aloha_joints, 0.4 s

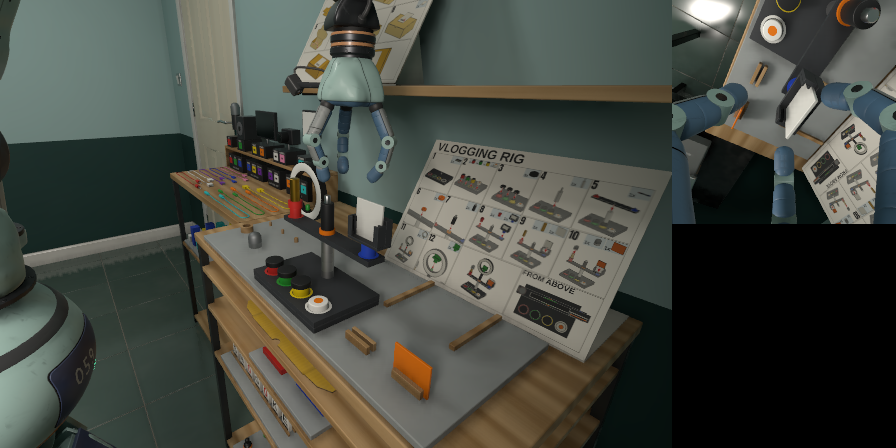R joints 2 14 96 -1 65 -19, 462 -21 1083, -4 -1 -100, 95 30 -4, 63, tips 0 -39 147, 34 20 146, -34 20 146. Torso joints 279. Base. Camera 281 -512 1195, 30 89 -35, 95 -32 1
[0.037, 0.240, 1.675, -0.011, 1.130, -0.338, 0.44, 0.000, -0.039, 0.147, 0.034, 0.020, 0.146, -0.034, 0.020, 0.146, 0.279, 0.000, 0.000, 0.000]

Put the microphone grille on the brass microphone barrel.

[-0.149, 0.140, 1.856, -0.025, 1.051, -0.165, 0.33, 0.000, -0.032, 0.146, 0.027, 0.016, 0.146, -0.027, 0.015, 0.146, 0.279, 0.000, 0.000, 0.000]
